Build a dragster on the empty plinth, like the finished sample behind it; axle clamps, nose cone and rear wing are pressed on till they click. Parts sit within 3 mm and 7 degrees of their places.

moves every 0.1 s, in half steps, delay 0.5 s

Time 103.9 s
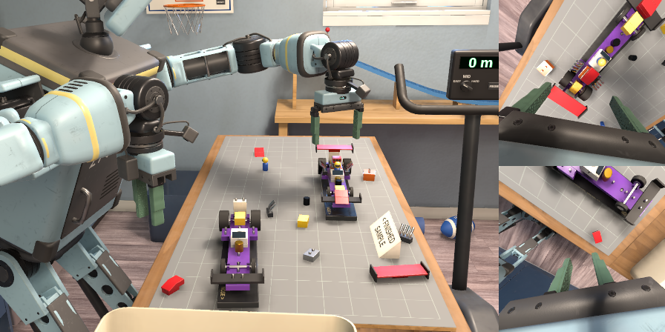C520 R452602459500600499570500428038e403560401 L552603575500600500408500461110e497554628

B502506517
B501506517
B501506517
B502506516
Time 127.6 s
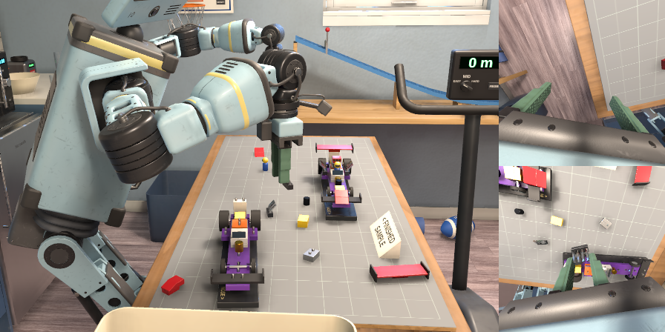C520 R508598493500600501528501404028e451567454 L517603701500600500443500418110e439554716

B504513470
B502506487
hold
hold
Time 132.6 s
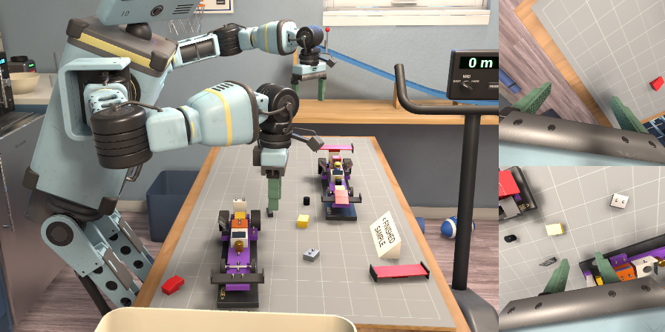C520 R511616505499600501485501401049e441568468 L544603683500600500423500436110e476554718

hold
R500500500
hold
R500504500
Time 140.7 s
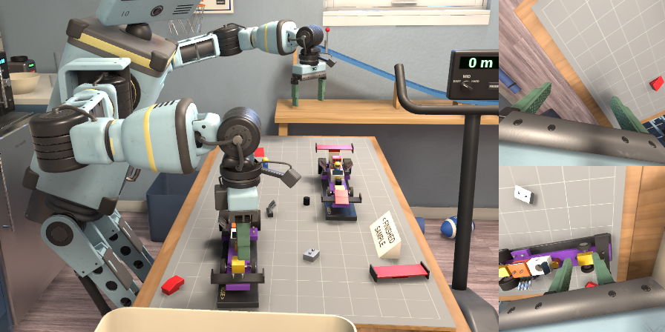C520 R494615454501600502510502401038e417567464 L544603683500600500423500436110e476554718

R575526556500440500500e578498527
R556522541500456500500
R532526526500472500500
R513516510
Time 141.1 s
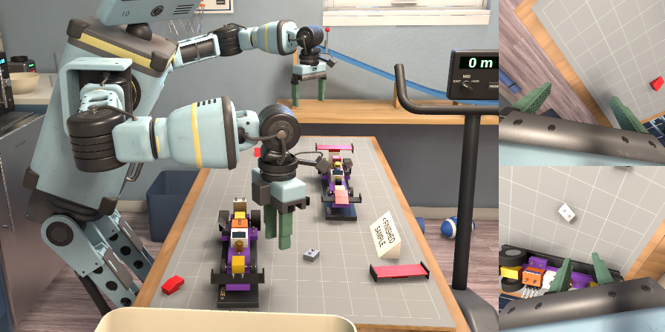C520 R511618466501600501554500416038e432568466 L545603683500600500423500436110e476555718

hold
R500500500
hold
hold
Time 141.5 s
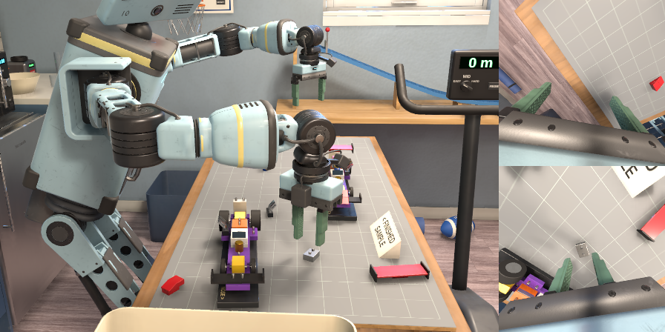C520 R526624477500600501583501444038e449569472 L545603683500600500423500436110e476554718

R499508498500498500500
R498516497
R499522496
R499526496
R499524498
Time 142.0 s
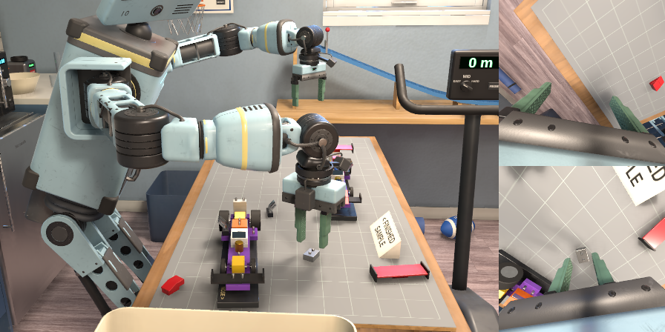C520 R526625478500600501584500445038e450569472 L544603683500600500423500436110e476554718

R500516500
R498508501
R500504500
R500502500
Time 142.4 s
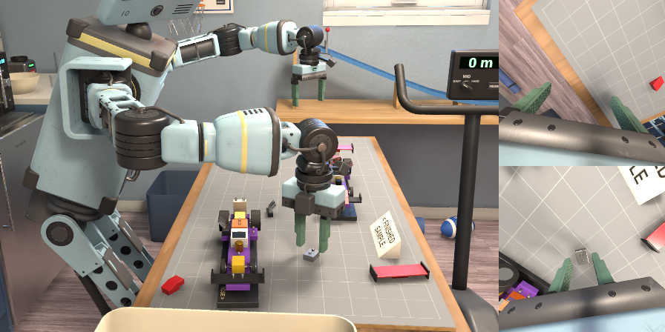C520 R526628477500600501584500446038e449570472 L544603683500600500423500436110e476554718

hold
R500500500500500500462
R500500500
hold
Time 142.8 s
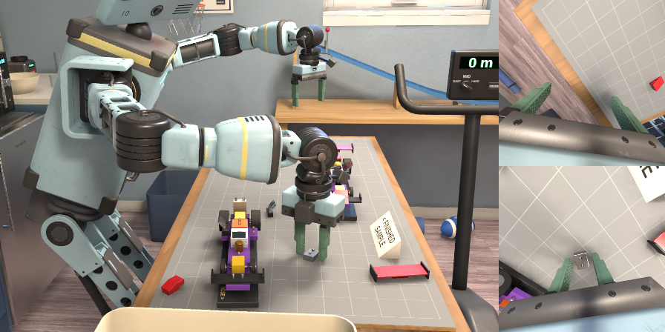C520 R526631477500600501584500446038e449571472 L544603683500600500423500436110e476554718

hold
hold
hold
R498482501500498500500
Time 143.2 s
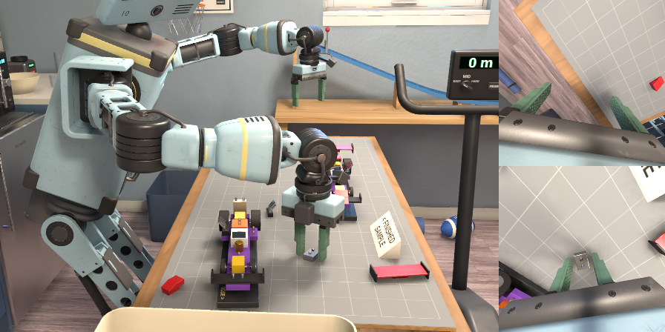C520 R526632477500600501584500446029e449571472 L544603683500600500423500436110e476554718

R494464502500496500500
R475458506500488500500
R453462510500478500500
R428460517500468500500
R410454523500458500500
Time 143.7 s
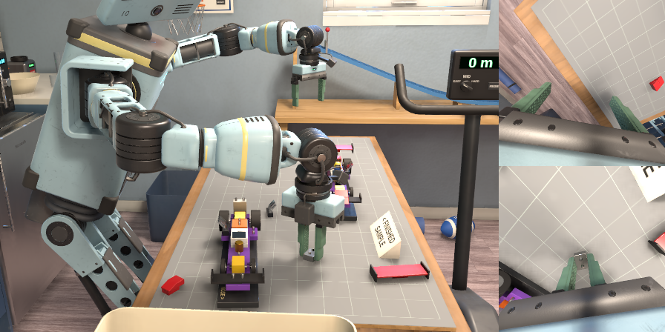C520 R526631477500600501584501446021e449571472 L544603683500600500423500436110e476554718

R402452526501454502500
R402454526501454502500
R417466522501460502500
R435480516501470502500
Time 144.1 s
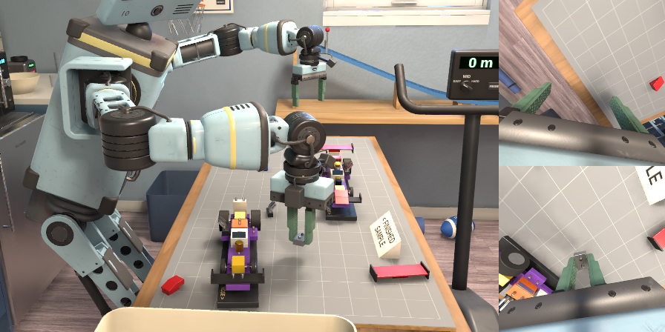C520 R518623479501600501590500457021e444569469 L545603683500600500423500436110e476554718

R460498510501482502500
R481514504501490502500
R494514502
hold
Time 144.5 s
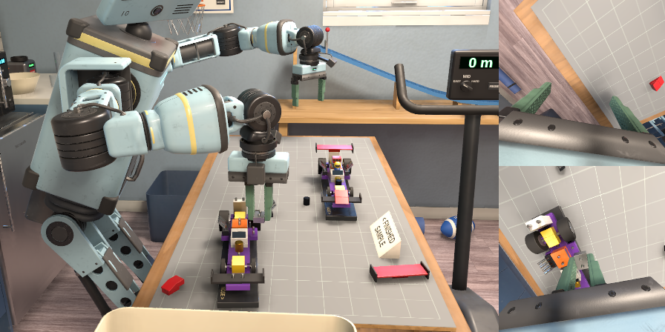C520 R498613484501600500599499488021e426567465 L544603683500600500423500436110e476554718

R500500500
hold
hold
R500502500
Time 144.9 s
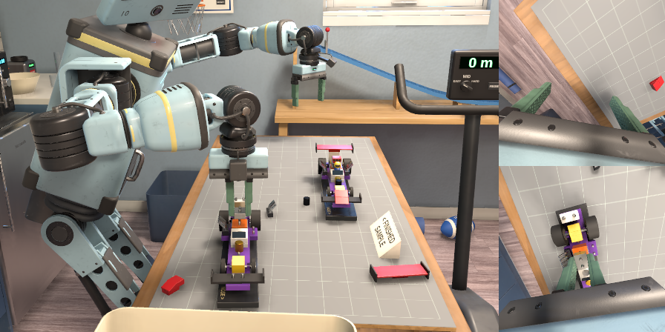C520 R490614486500600501600500501021e418567464 L544603683500600500423500436110e476554718

R499506498
R499508498
R500508500
R500510500
R500510500
R500508500
R500506500
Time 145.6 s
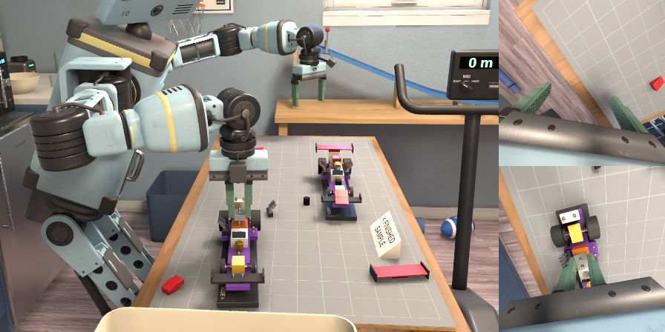C520 R490614486500600501600500500021e417567464 L545603683500600500423500436110e476554718

hold
hold
R500502500500498500510
R500500500500498500509
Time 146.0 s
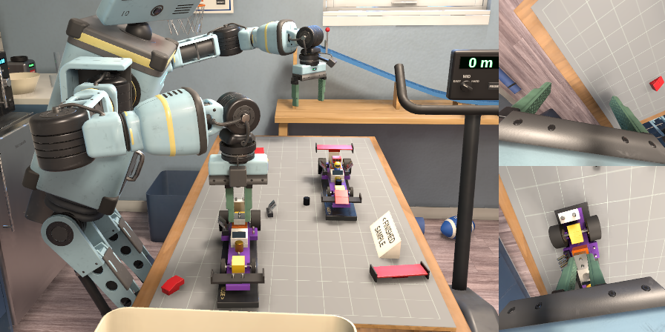C520 R490616486500600501600500500021e417567464 L545603683500600500423500436110e476554718

hold
hold
R500498500
R499482498500502500500
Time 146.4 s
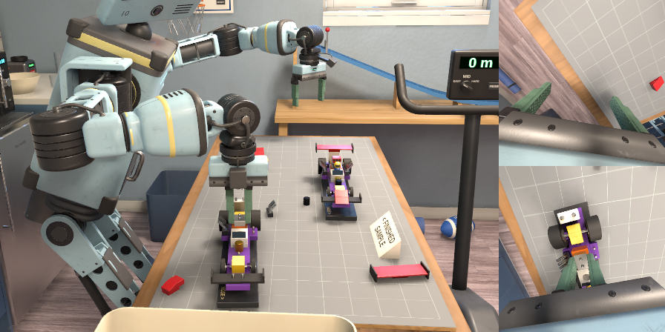C520 R490617486500600501600500501021e417567464 L544603683500600500423500436110e476554718

R492468493500504500508
R482468479500512500500e480506497
R467480460500522500500
R449498436500536500500
R435512416500544500500
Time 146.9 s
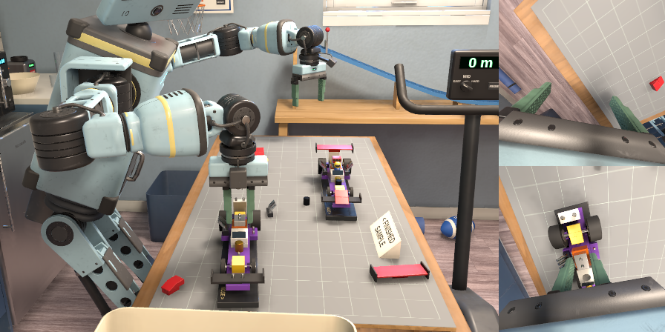C520 R490617486500600501600500501030e417567464 L544603683500600500423500436110e476554718

R426528408500548500500e416504511
R426540408500550500500e425508514
R432542413498546501500e434506515
R437542422498542501500e448502514
